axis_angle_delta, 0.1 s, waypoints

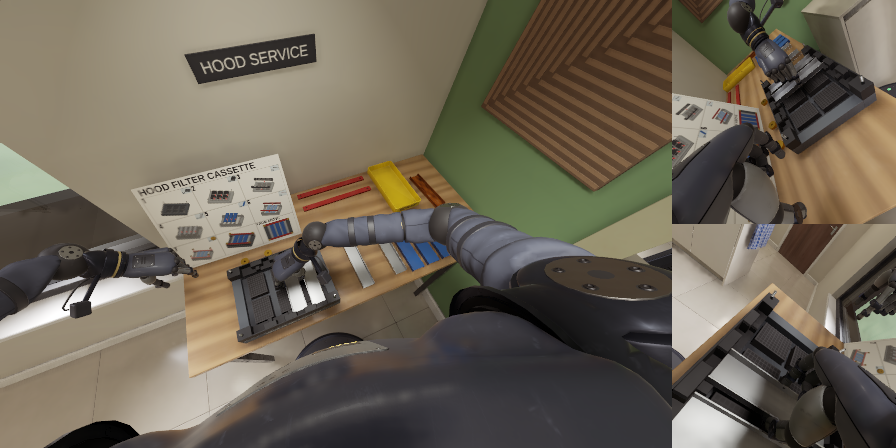R 368 44 57, 0 0 -100, -8 100 0, 25, tips 15 20 124, 15 74 125, 6 45 63, -10 43 56, -22 42 51. L 438 329 137, 0 0 -100, -7 100 0, 40, tips 15 -9 124, 15 -84 126, 6 -44 74, -10 -40 66, -21 -39 60. Base. Head -18 58. Camera 116 -21 748, 50 -16 -85, -31 -95 0

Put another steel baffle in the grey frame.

right position: 0.0 0.0 -0.3; gripper: 1.0; thumb: 0.1 1.1 -0.2; index: 0.1 -1.2 -0.2; middle: 0.0 0.0 0.0; ring: 0.0 -0.1 0.1; little: 0.1 -0.1 0.1
left position: 0.0 -0.1 0.0; rotation: 0.65 -0.76 -0.02 0.4; gripper: 3.9; thumb: 0.0 0.0 0.0; index: 0.0 0.0 0.0; middle: 0.0 0.0 0.0; ring: 0.0 0.0 0.0; little: 0.0 0.0 0.0
base: 0.0 0.0 0.0
head: -0.2 -0.1
